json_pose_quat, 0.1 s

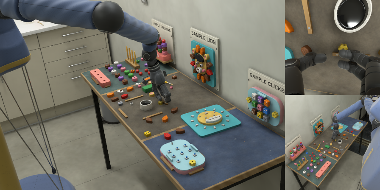R 586 -672 830, 11 -19 -98, 39 91 -14, 28, tips 0 -26 159, 15 24 160, -15 24 160. Base. Camera -620 -1880 1735, 59 67 -45, 71 -70 -11
{"arm": {"position": [0.586, -0.672, 0.830], "rotation": [0.071, 0.193, 0.975, -0.085], "gripper": 0.028, "thumb": [0.000, -0.026, 0.159], "index": [0.015, 0.024, 0.160], "middle": [-0.015, 0.024, 0.160]}, "base": [0.000, 0.000, 0.000]}

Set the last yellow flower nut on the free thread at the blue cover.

{"arm": {"position": [0.585, -0.672, 0.822], "rotation": [0.073, 0.193, 0.975, -0.084]}}
